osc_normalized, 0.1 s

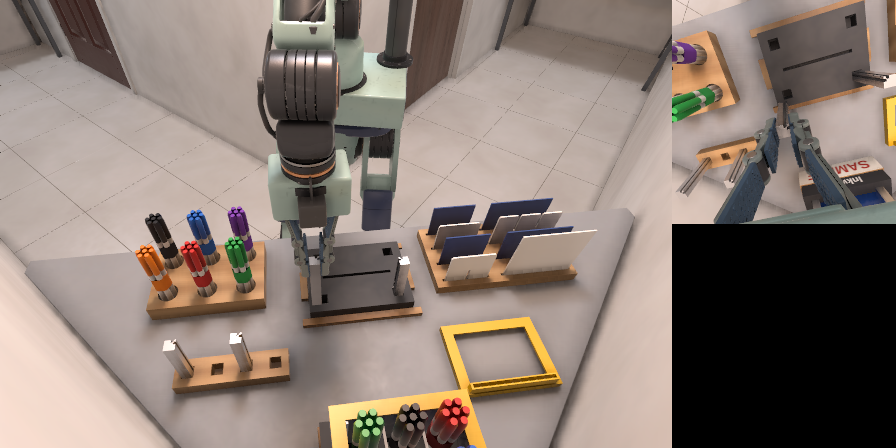R 533 39 155, 1 0 -100, -25 97 0, 15. Base. Camera 887 119 625, -68 -9 -73, -13 99 0

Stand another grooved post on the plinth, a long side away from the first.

[-0.013, 0.006, -0.022, 0.000, 0.000, 0.000, 1.00, 0.000, 0.000, 0.000]
